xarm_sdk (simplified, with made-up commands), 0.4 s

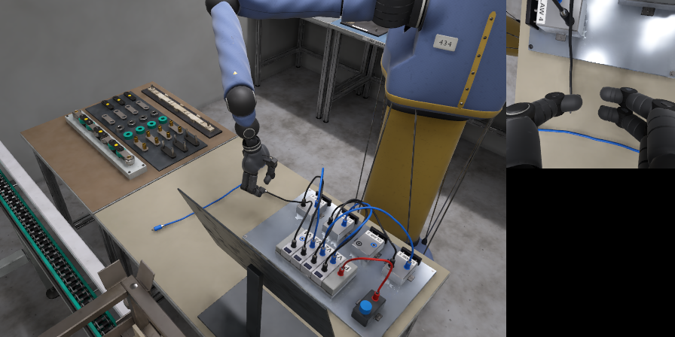R 498 -533 96, -9 21 -97, 93 -34 -16, 23, tips 0 -23 159, 15 22 160, -15 22 160. Base. Camera 1529 -246 1087, -73 -23 -65, -31 95 2
arm.set_servo_cartesian([498.1, -532.7, 95.9, -170.8, -9.2, 68.6])
arm.set_gripper_position(127)
arm.move_thumb(0.0, -23.1, 158.6)
arm.move_index(15.2, 22.1, 159.9)
arm.move_middle(-15.2, 22.1, 159.8)
base.move(0.0, 0.0, 0.0)

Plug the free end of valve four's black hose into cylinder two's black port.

arm.set_servo_cartesian([429.5, -568.8, 87.8, -177.9, 2.6, 66.6])
arm.set_gripper_position(129)
arm.move_thumb(0.0, -23.9, 158.9)
arm.move_index(15.2, 22.0, 160.0)
arm.move_middle(-15.2, 22.1, 159.9)
